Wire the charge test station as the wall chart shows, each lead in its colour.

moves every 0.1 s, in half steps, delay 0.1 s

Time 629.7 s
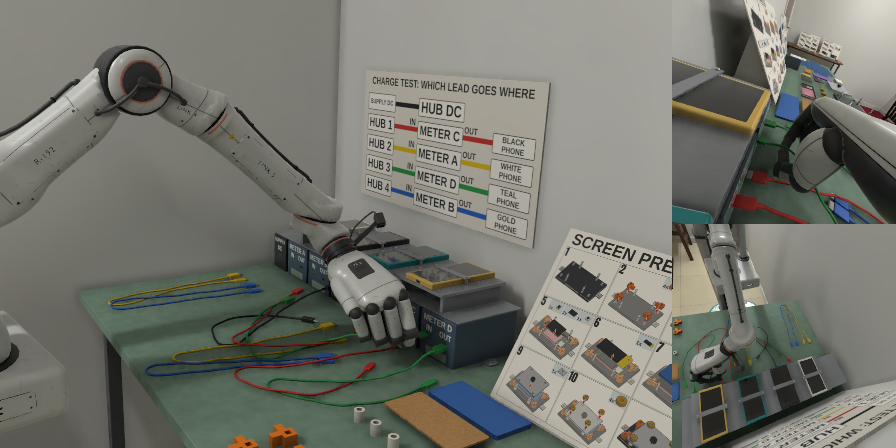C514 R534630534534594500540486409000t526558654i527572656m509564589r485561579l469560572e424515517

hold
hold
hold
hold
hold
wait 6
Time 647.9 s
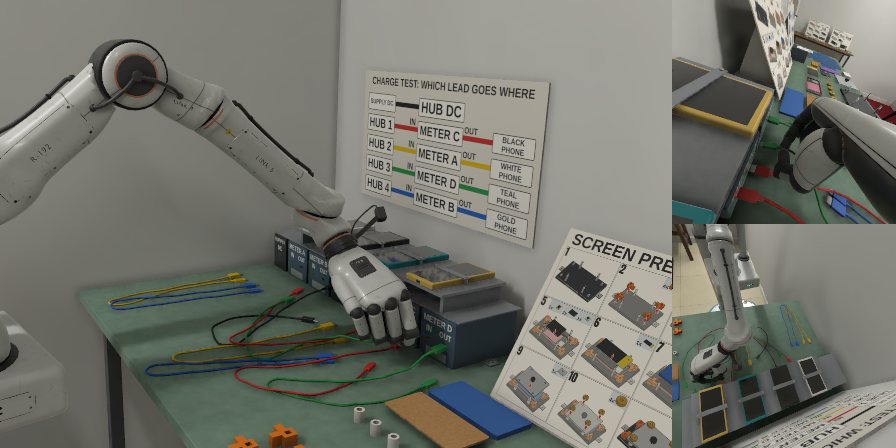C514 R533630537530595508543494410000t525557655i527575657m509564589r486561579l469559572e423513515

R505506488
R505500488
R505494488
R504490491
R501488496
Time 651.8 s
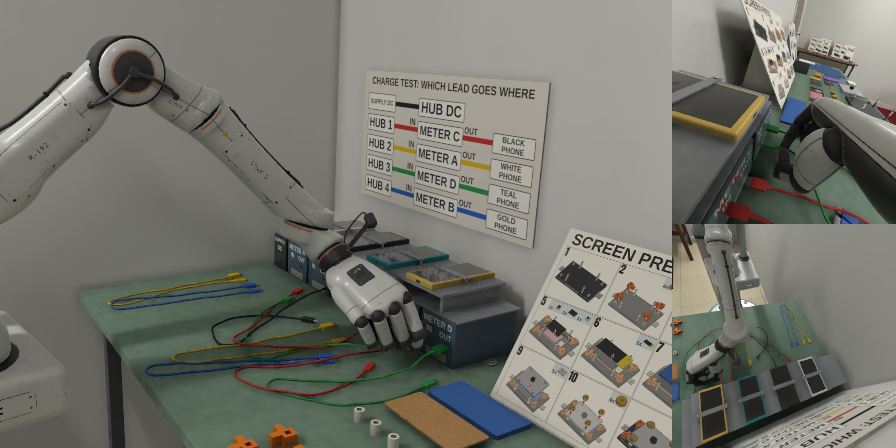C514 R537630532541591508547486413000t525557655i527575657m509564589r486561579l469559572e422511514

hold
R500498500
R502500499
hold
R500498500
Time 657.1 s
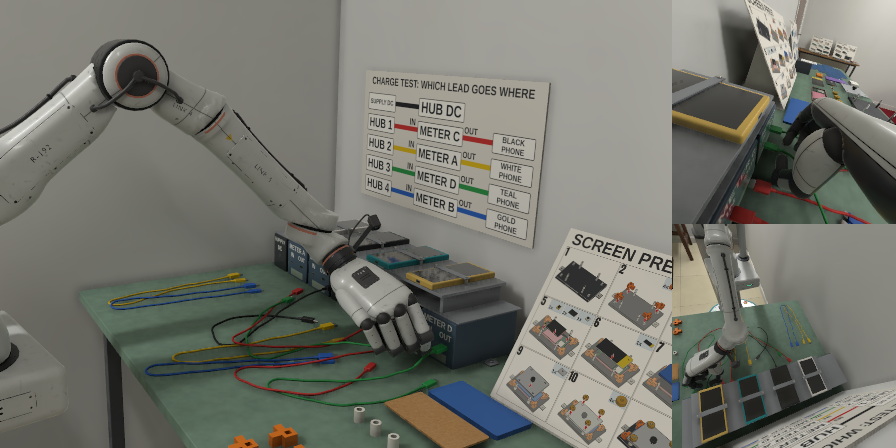C514 R539631533541591508547486413007t524546655i525588657m509561605r486557594l470556585e424513514

R500494506496504509500
R501494512496504514500
R506494513497502511500
R508496508498500507500
hold
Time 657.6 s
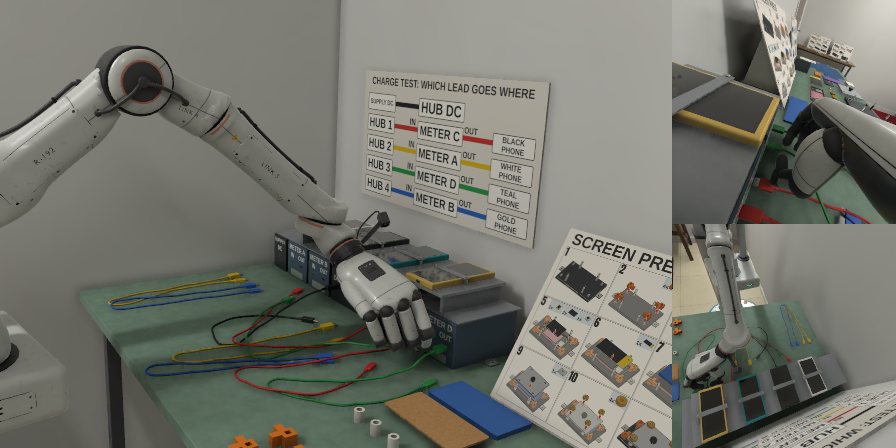C514 R539630535534594504546487412007t524546655i525587656m509561605r486557594l470556585e425515516

R500498500
hold
hold
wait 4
R498498501t500503500i500498501
Rt500505500i501496501
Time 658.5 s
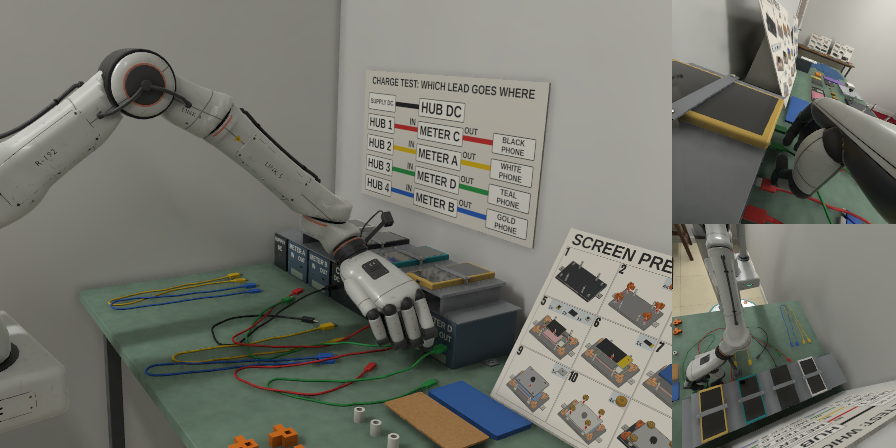C514 R540630535533594504546488412007t524546655i525587656m509561605r486557594l470556585e426516516

Ri501495500
Rt500504500i501494500
Rt500503500i500494500
Rt500498500i500499500
Rt501504497i501495496m500500498r500501498l501500499
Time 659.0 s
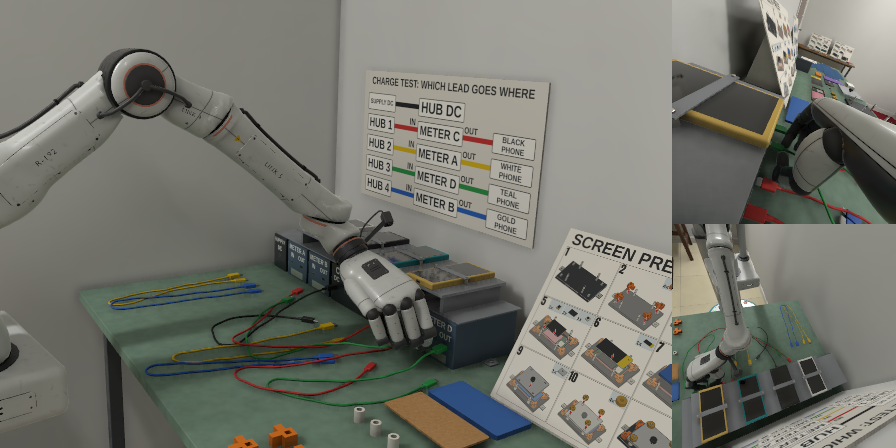C514 R540630535533594504546488412000t524551655i526581658m509561605r486557594l470556585e426516516

Rt501510494i502490493m500500495r500500496l501501496
Rt502516492i503486492r500500496
R500498500m500500495r500500496l501501496
Rt502515493i502486493m500500495r500500496l501501497
Rt503516493i502485492r500500496l501501497
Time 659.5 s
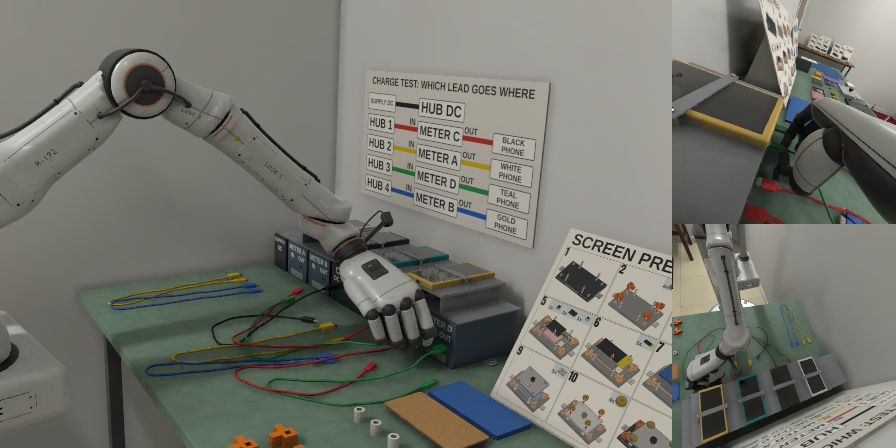C514 R540630535533594504546488412000t524553653i528579655m509561599r486557589l470557580e426516516

R500498500i502484492m500500496r500501496l500501497
Rm500500496r500501496l500500497
Rt504515494i502486493m500500496r499501496l500500497
Rm500500496r499501496l500501497
hold
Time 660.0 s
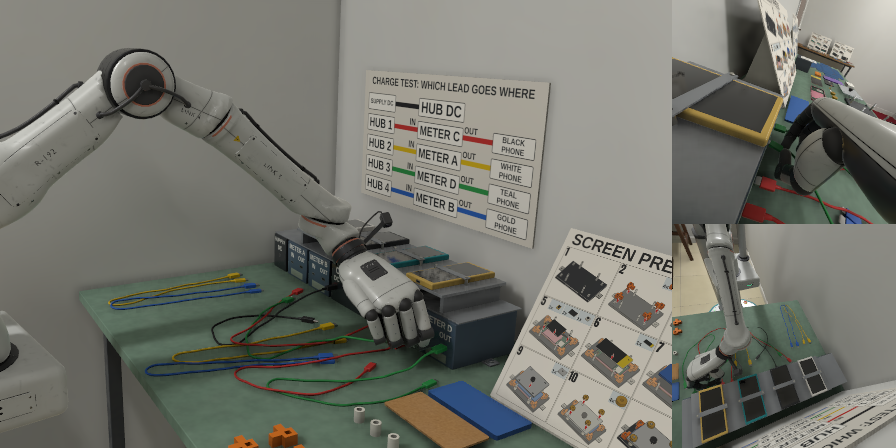C514 R539631535533594504546488412000t523557652i527576655m509562592r486558582l470558574e426516516

Rt504515493i503485492m500502498r500502498l500501498
R499498498
hold
R500498500t504515493i503484491m500501499r499502499
Rt503514493
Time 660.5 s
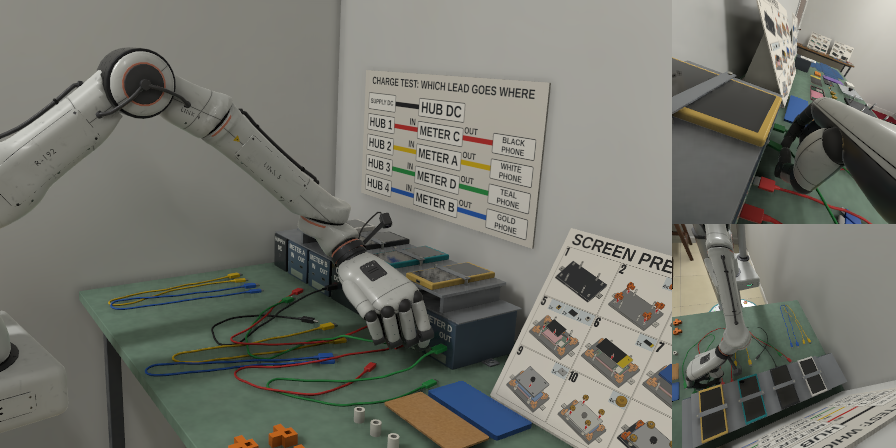C514 R539631535533594504546488412000t524558652i527575655m509563590r486560580l469559573e426516516

hold
Rt503513494i503486492m500500501
Rt502504497i501496496m500498506r500500504l500500503
Rt501493501i499507500m500496509r501495507l502496506
Rt500488503i498512501m499499513r500496512l501497510
Rt501488503i499511501m499500510r500498509l501498508
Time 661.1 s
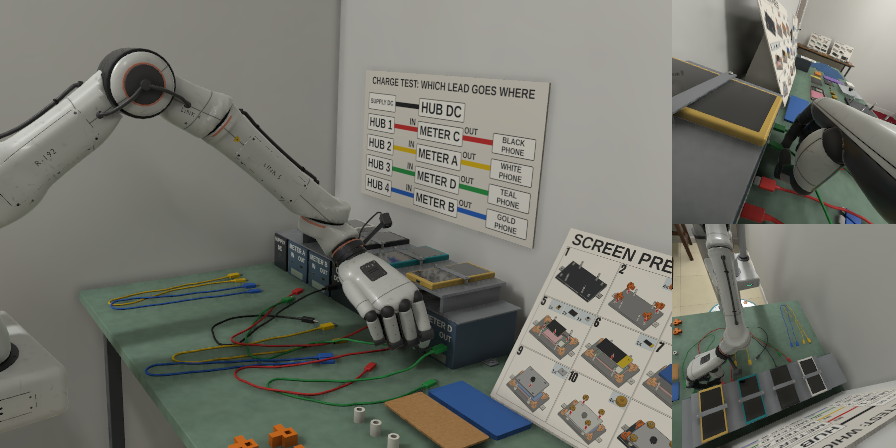C514 R539631535533594504546487412000t524552653i526582656m509561599r486557587l470556579e426516516

Rt501491502i499507501l500500505
Rt500497500i499502500m500500503r500500503l500500502
Rt500501500i500499500
Rr500500501l501500501
hold
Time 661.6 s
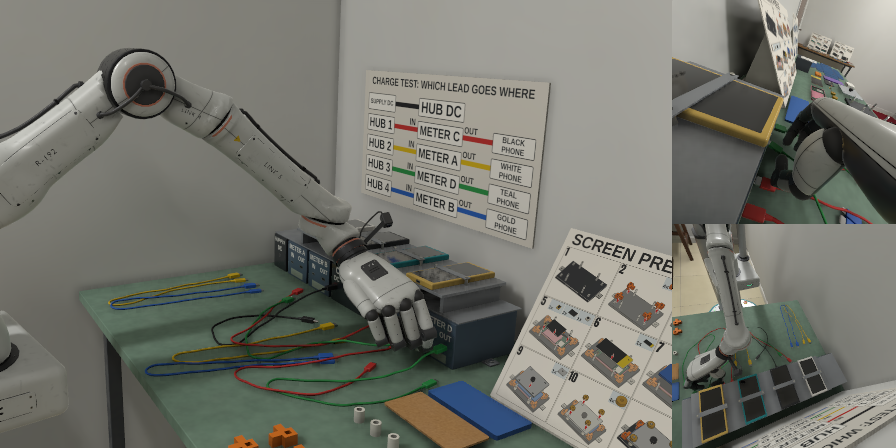C514 R539631535533594504546488412008t525545655i525588656m509561605r486557594l469556584e426516516

hold
hold
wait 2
Rt500501499
hold
hold
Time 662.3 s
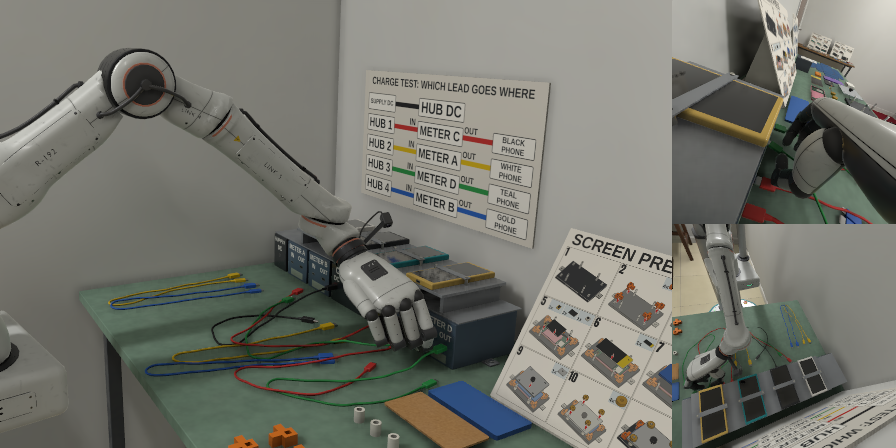C514 R539631535533594504546488412006t525547654i525587656m509561605r486557594l470556584e426516516

hold
R500496500t500502500i500497500
R502494501t500503499i500497499m500501499r500500499l500500499
Rt501508497i501492496m500500496r500500496l500500497
R502496499t502512495i502489494m500500495l501500496
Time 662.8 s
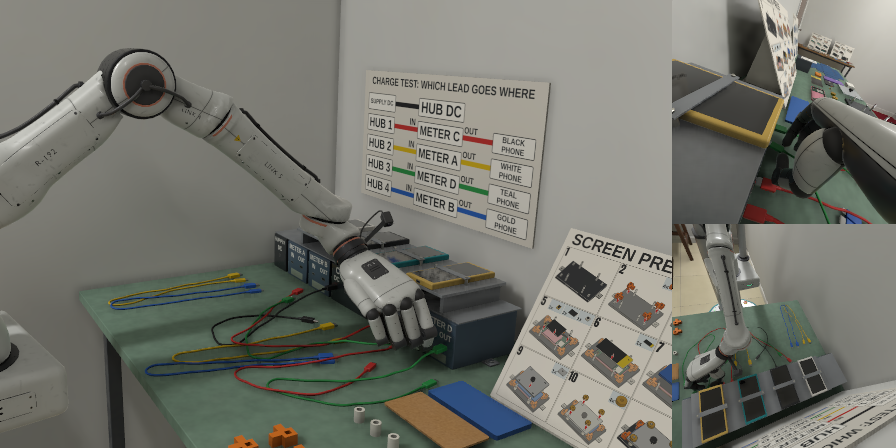C514 R540630535533594504546487412004t524548654i525585656m509562604r486557593l470556584e426516516

Rt501509496i501492496m500500495r500500496l501501496
R502498499t500504499i500497500m500500495r500500496l501501496
R504498501t501501500i500499501m500500496r500500496
R505498503t501500501i500500501m500500496r500501496l500501497
Rt501499500m500500496r500501496l500501497
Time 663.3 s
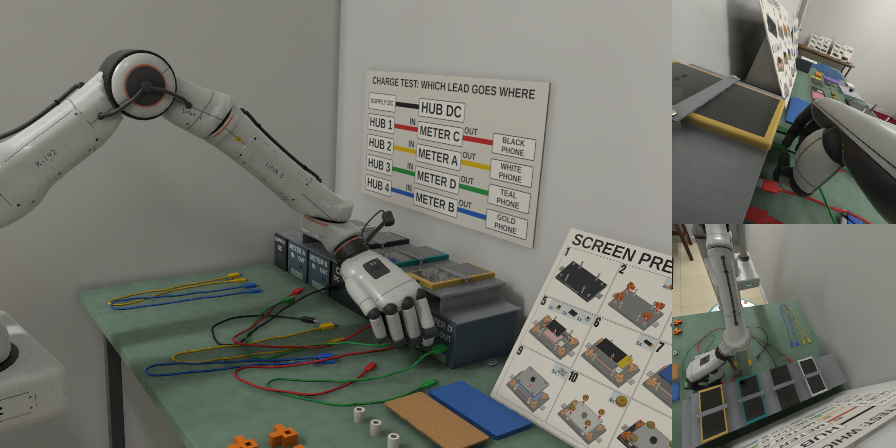C514 R540630535533594504546488412000t524552653i526582655m509561596r486557587l470557578e426516516

Rt501499500i500501500m500501497l500501497
Rt500501500i500499500m500501500r499502499l500500499
Rt500501501i500500501m500501503r499501502l500499502
Rm500500505r500500503l501499504
Rm500500505r500499504l501499504
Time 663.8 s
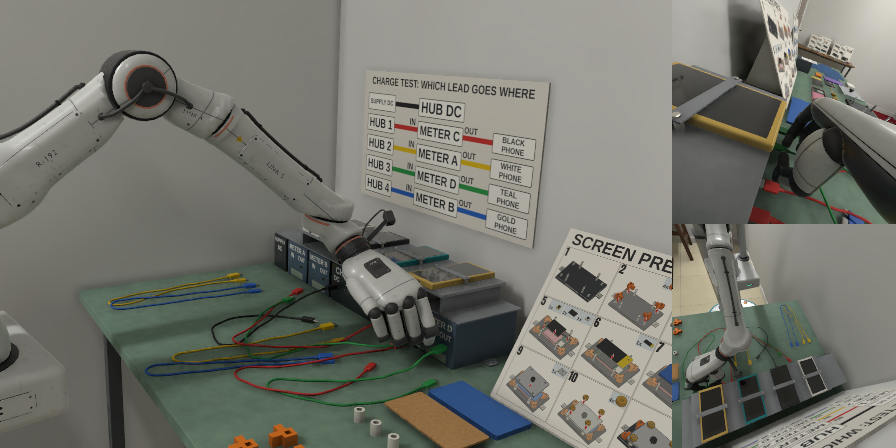C514 R541630536533594504546487412000t524551654i526583656m509562596r486558585l469557577e426517516

Rm500500504r500499504l501499503
R499500498498500499500t501500500m500500504l500499503
R498500501491500496500r500500503
R498500501488500495500m500500503l500500502
Rr500500502
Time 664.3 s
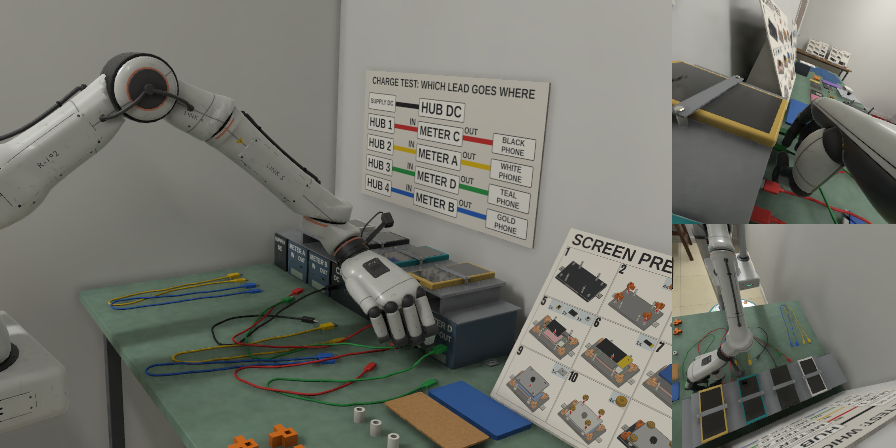C514 R541630536535594500546483413000t525551654i526583657m509562601r486558590l469556581e426517517

Rl501500501
hold
Rt500502499i500498499
Rt500505498i501496498m500500498r500500498l500501498
Rt500507497i501493497m500500495r500500496l501501496
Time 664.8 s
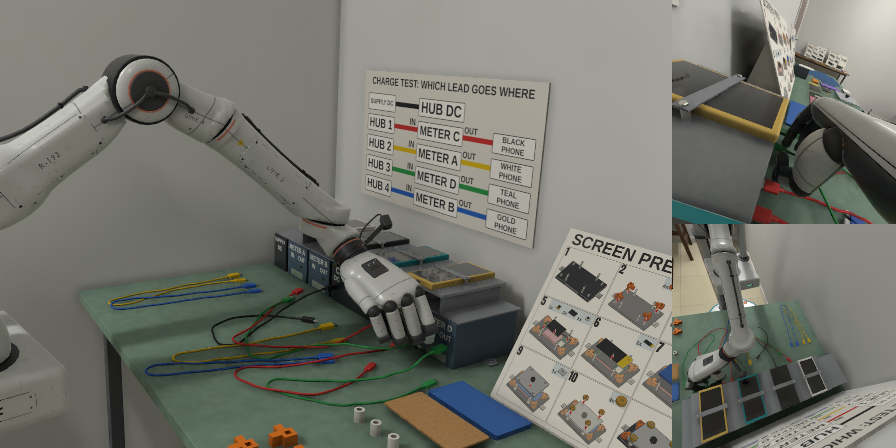C514 R541630536536593498546481413000t525551654i526582656m509562603r486558592l470556583e426518518

Rt500507497i501493497
Rt501507497i501493497m500500496r500501496l501501497
Rm500500496r500501496l500501497
Rt501507497m500500496r500501496l500501497
Rm500500496r500501496l500501497
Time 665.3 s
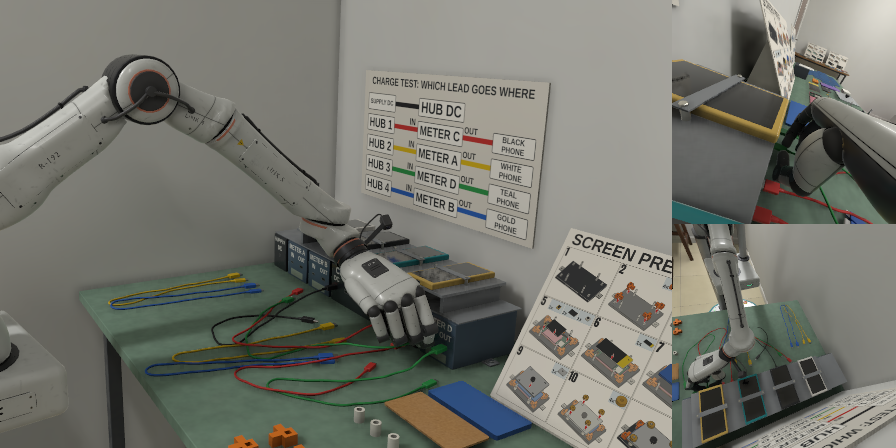C514 R541630536536593498546481413000t525552654i526581656m509562595r486558585l470557577e426518518

Rm500500496r500501496l500501497
hold
Rm500501497r499501497l500501498
R500498500
R502496501
R505496503m500501499r500502499
